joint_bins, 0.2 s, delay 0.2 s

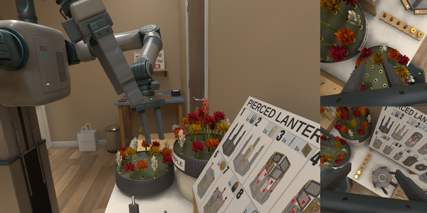R joints 103 78 -83 125 -85 84 -158, 515 -391 417, 34 16 -93, 43 -90 0, 128. L joints 100 5 -117 106 82 -56 55, 532 -94 190, 15 -15 -98, -75 -67 -1, 49. Torso joints 842. Base. Camera 613 -780 475, -8 97 -23, 100 7 -5

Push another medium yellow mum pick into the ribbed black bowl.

128 128 128 128 128 128 127 255 131 148 125 132 131 129 109 106 128 128 128 128
